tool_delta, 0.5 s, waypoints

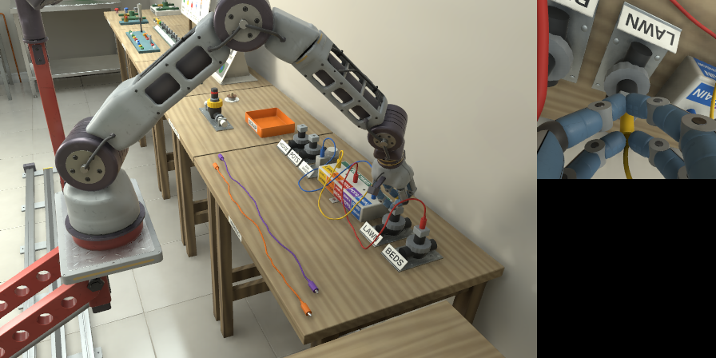R 332 638 985, 28 91 30, -75 1 66, 0, tips 18 -5 145, 18 5 145, -18 9 146, -18 -8 146. Base. Camera 1602, 1 51 86, 100 -2 0

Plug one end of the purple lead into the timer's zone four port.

R508505427498509495514t500493502i500507502m500505500r500495500 B500500500
